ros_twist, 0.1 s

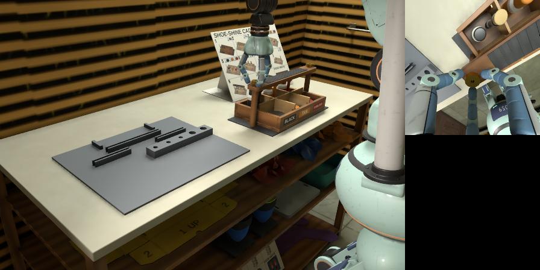R 435 -55 170, -2 1 -100, -92 -40 1, 38, tips 0 -27 147, 23 13 146, -23 14 147. Base. Camera -284 920 527, 64 -64 -43, -70 -71 2

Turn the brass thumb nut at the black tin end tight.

twist: {linear: {x: 0.000, y: 0.000, z: 0.000}, angular: {x: 0.02, y: -0.02, z: 2.08}}
gripper: {position: 0.041}
thumb: {thumb_x: 0.000, thumb_y: 0.000, thumb_z: 0.000}
index: {index_x: 0.000, index_y: 0.000, index_z: 0.000}
middle: {middle_x: 0.000, middle_y: 0.000, middle_z: 0.000}
cmd_vel: {linear: {x: 0.000, y: 0.000}, angular: {z: 0.00}}
